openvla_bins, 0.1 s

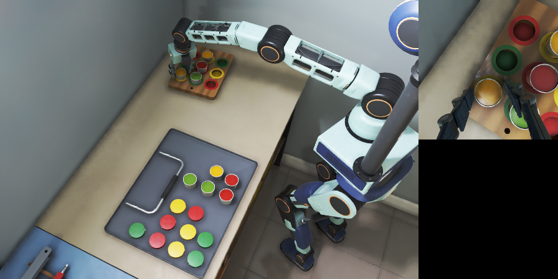R -118 -286 1702, -10 35 93, 91 -35 23, 60. Base. Camera 2072, 0 -57 -82

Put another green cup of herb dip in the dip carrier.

128 128 128 128 128 128 114 128 128 128
